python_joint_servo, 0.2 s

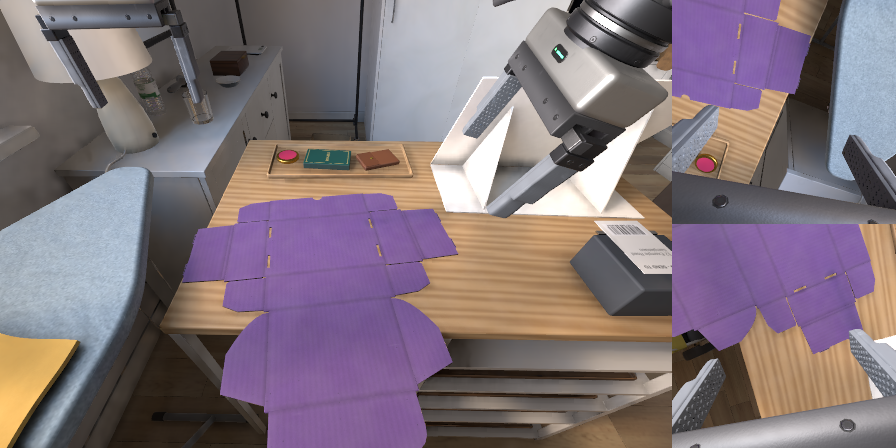R joints 106 67 -74 125 -71 93 -18, 361 -210 1075, 23 24 -94, 96 -19 19, 110. L joints 125 23 -114 63 122 -97 35, 528 175 1106, 0 0 -100, 0 100 0, 110. Torso joints 362. Base. Head -8 44. Camera 121 -12 1239, 71 -10 -70, -14 -99 0
right.servo_j([1.859, 1.170, -1.288, 2.176, -1.246, 1.616, -0.320])
right.gripper.move(0.110)
left.servo_j([2.178, 0.407, -1.992, 1.101, 2.129, -1.694, 0.609])
left.gripper.move(0.110)
torso.move(0.362)
base.move(0.000, 0.000, 0.000)
head.move(-0.140, 0.768)

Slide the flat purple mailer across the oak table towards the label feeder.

right.servo_j([1.859, 1.168, -1.288, 2.175, -1.246, 1.617, -0.319])
left.servo_j([2.179, 0.410, -1.992, 1.104, 2.129, -1.692, 0.610])
base.move(0.000, 0.000, -0.108)
head.move(-0.140, 0.767)
